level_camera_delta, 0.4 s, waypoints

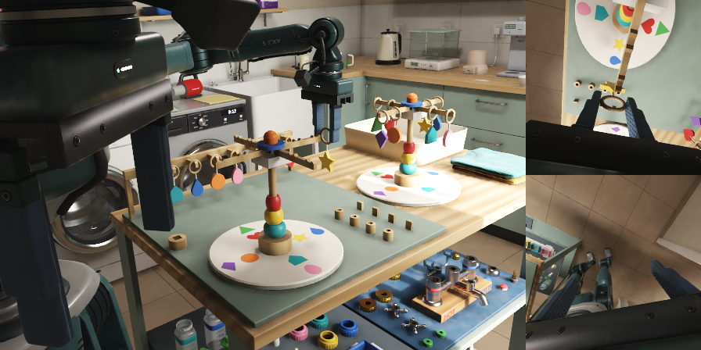R -93 135 247, 0 100 0, -23 0 -97, 110. L 123 276 1002, 0 100 0, -59 0 81, 37. Base. Camera 1372, -2 34 94, 100 5 0

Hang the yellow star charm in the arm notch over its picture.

R500500500 L481501488500500500495 B500500500
